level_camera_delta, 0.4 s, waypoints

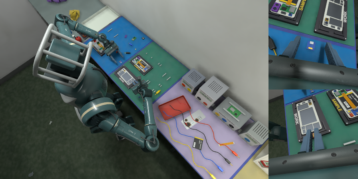R -130 1049 527, -44 58 69, 84 0 54, 7. L -263 1072 762, 53 64 -56, -73 0 -69, 63. Base. Camera 1110, -11 91 41, 99 12 0

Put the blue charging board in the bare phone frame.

R455523510500488500497 L500500500 B500500500
